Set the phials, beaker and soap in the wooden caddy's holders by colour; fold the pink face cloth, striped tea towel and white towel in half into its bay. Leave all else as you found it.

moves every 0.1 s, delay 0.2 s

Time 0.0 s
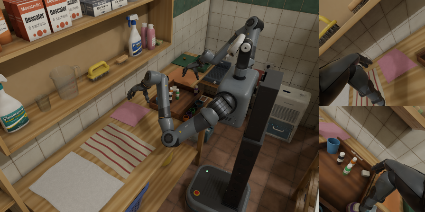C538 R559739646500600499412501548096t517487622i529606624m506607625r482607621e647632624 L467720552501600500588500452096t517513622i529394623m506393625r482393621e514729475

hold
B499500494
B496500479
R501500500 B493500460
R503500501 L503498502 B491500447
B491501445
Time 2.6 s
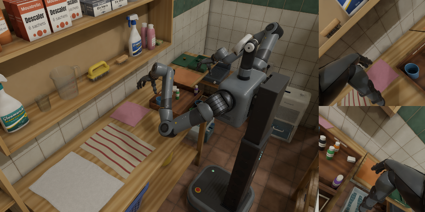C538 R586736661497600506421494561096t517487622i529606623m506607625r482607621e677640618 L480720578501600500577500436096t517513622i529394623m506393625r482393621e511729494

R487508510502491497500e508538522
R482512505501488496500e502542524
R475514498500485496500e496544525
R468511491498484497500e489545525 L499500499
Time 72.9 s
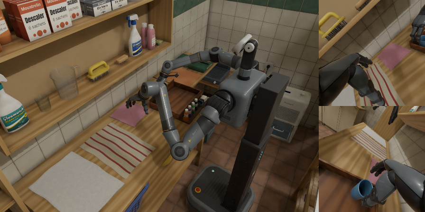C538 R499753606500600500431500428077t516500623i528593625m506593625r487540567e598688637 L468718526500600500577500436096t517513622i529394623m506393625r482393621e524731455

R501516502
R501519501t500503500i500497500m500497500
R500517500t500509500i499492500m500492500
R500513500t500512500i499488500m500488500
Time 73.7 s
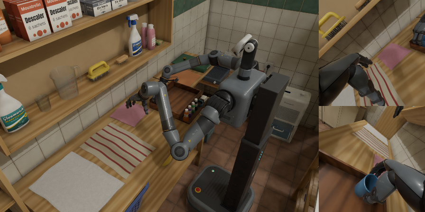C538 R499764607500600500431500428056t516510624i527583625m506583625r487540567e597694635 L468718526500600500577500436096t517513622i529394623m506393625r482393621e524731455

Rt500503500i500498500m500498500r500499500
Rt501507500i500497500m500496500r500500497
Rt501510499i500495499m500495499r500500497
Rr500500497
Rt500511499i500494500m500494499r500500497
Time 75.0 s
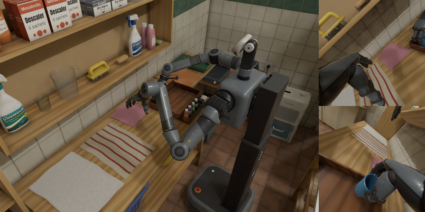C538 R499757607500600500431500428050t516513623i527580625m506580625r487540559e598690636 L468718526500600500577500436096t517513622i529394623m506393625r482393621e524731455

R521460502500493500500t501508500e517477510
R536473504499488500500t501510499e526483514
R546486505499485499500i500496500e531492515
R551496506500483499500
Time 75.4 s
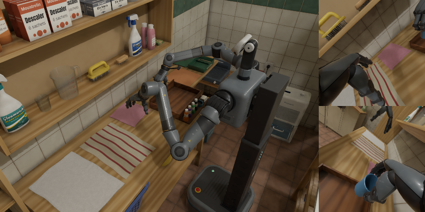C538 R504738607500600501435500424051t517513624i527580624m506580624r486543557e603679640 L468718525500600500577500436096t517513622i529394623m506393625r482393621e524731455

R552501506500482499500
R552501505500482499500
R552501505499482499500
R552501505499482499500
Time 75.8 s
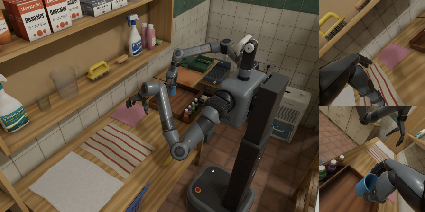C538 R525734609499600501455500411050t517513624i527580625m506580624r486543557e618677646 L468718526500600500577500436096t517513622i529394623m506393625r482393621e523731456

R552502505500483499500
R552501505500483499500
R552502505500482499500
R550506505500483498500
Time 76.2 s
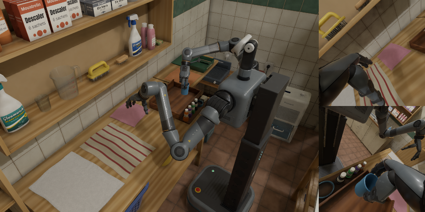C538 R545734611499600500477500403050t517513624i527580625m506580624r486543557e634676649 L468718526500600500577500436096t517513622i529394623m506393625r482393621e523731456

R543518505500485498500t501508500
R534532504499488499500
R520540502499493499500
R507541501
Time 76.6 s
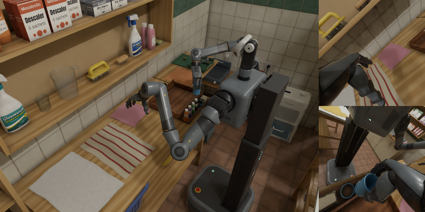C538 R567736613499600501502501400050t517513624i527580625m506580624r486543557e648675648 L468718526500600500577500436096t517513622i529394623m506393625r482393621e523731456

R501531500t500509499i500495500
R500518500
R500508500
Re498496500
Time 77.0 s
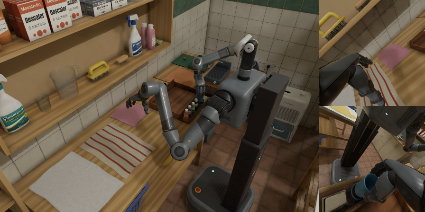C538 R574754614500600499511499401050t517513624i527580625m506580624r486543557e649681649 L468718526500600500577500436096t517513622i529394623m506393625r482393621e523731455

hold
hold
R501504499
R501508499501500500500
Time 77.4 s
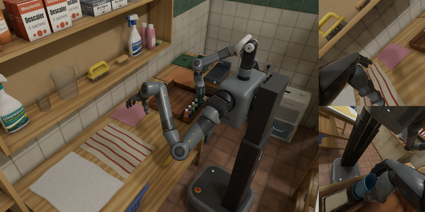C538 R574756614500600500511500401050t516513624i527580625m506580624r486543557e648681649 L468718526500600500577500436096t517513622i529394623m506393625r482393621e524731455

R501512500
R500513500
R500512500
R500510500
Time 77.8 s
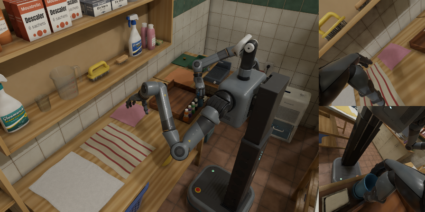C538 R574758613500600500511500401050t516513624i527580625m506580624r486543557e648682649 L468718526500600500577500436096t517513622i529394623m506393625r482393621e524731455

R500506500t501508499
hold
hold
Rt501506500i500497500m500497500
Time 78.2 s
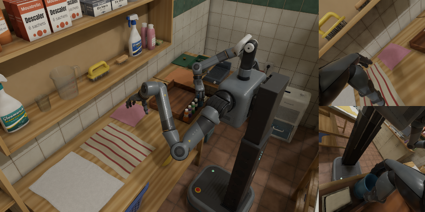C538 R574763613500600500511500401050t516513624i527580625m506580624r486543557e647684649 L468718526500600500577500436096t517513622i529394623m506393625r482393621e523731455

Rt500502500i500499500m500499500
Rt500499500i500501500m500501500
Rt500499500i500501500
Rt500498500i500502500m500502500
Rt500498500i500503500m500503500
Rt500495500i501506500m500506500r500499502
Rt500493500i501507500m500507500r500499505
Rr500498506
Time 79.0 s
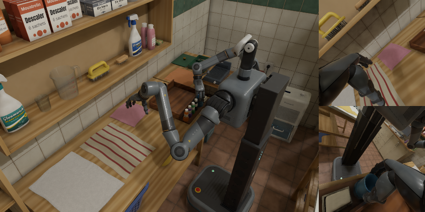C538 R574763613500600500511500401057t516510624i527583625m506583625r486543557e647684649 L468718526500600500577500436096t517513622i529394623m506393625r482393621e523731455

Rr500498506
R500499500r500499505
R500494500
R500487500t501500500r500500502
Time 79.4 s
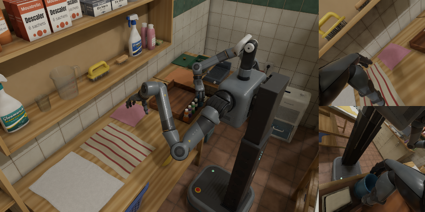C538 R574763613500600500511500401069t516504624i527589625m506589625r487540564e647684649 L468718526500600500577500436096t517513622i529394623m506393625r482393621e523731455

R500475500
R500465500
R501461499
R500462500
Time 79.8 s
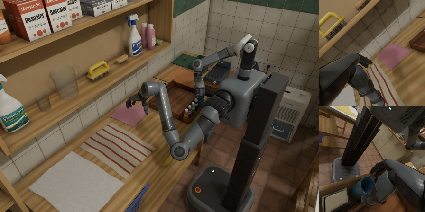C538 R574755614500600501511501401069t517504624i527589625m506589625r487540566e648681649 L468718526500600500577500436096t517513622i529394623m506393625r482393621e523731455

R500472500
R500484500
R500493500
R500498500
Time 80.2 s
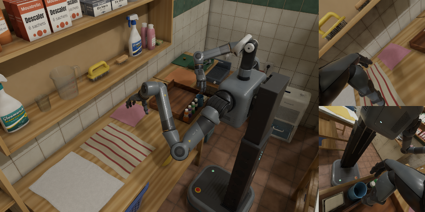C538 R574741613500600501511501401069t517504624i527589625m506589625r487540566e651676648 L468718525500600500577500436096t517513622i529394623m506393625r482393621e523731455

hold
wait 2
R497499498499501501500
R492498494497502503500
R487496490496504506500
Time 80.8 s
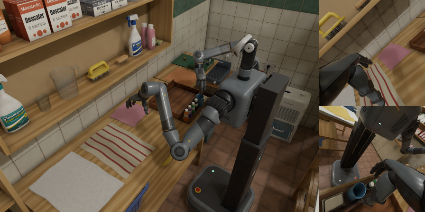C538 R574740613500600501511501401069t517504624i527589625m506589625r487540566e651675648 L468718526500600500577500436096t517513622i529394623m506393625r482393621e523731455

R482493486494506508500
R476489484492509510500
R471486482491511512500e500500500
R467482481490513513500
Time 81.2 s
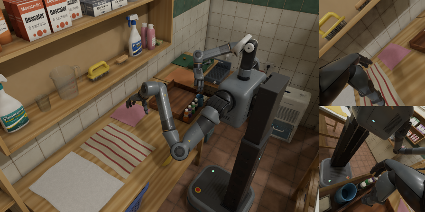C538 R567737608490599493503493400069t517504624i527589625m506589625r487540566e651676648 L468718526500600500577500436096t517513622i529394623m506393625r482393621e523731455

R464478482488516514500
R461474484486518515500
R459469488486521515500e502505500
R459467494485524514500e504503500
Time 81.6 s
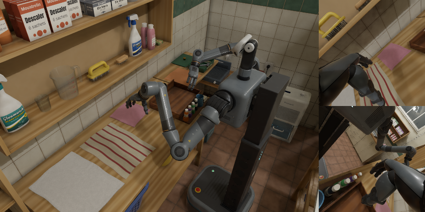C538 R551728600468593482484476404069t517504624i527589625m506589625r487540566e651677648 L468718526500600500577500436096t517513622i529394623m506393625r482393621e524731455

R460466501484526512500e503506500
R462467509484528510500e503507500
R465470516483530508500e503508500
R470476523483531505500e504508500
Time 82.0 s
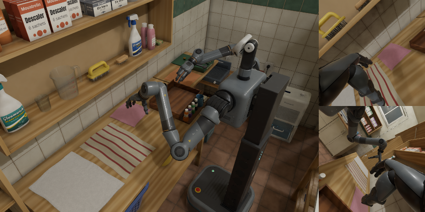C538 R532714598445581478458451423069t517504624i527589625m506589625r487540566e651679648 L468718526500600500577500436096t517513622i529394623m506393625r482393621e524731455

R476482529484531502500
R483491533485532498500
R489499535486532495500e503510501
R497508535486531492500e503511500
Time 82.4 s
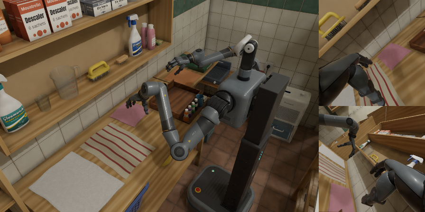C538 R520705608434574486436435458069t517504624i527589625m506589625r487540566e652682648 L468718526500600500577500436096t517513622i529394623m506393625r482393621e523731456

R505516533487529489500e503510500
R511522529489527486500e501509500
R517527525490525484500e501506500
R522529520492523483500e501506500
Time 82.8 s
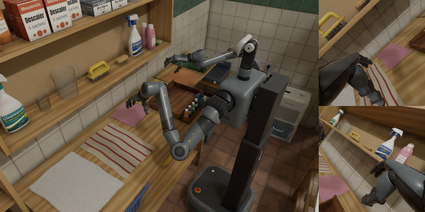C538 R519709625443582500419443511069t517504624i527589625m506589625r487540566e653685648 L468718526500600500577500436096t517513622i529394623m506393625r482393621e524731455

R526529515493520483500e503507499
R528527510494517482500e502505500
R529525507495515482500e500503500 Le501500500
R528524504496513483500e499504500
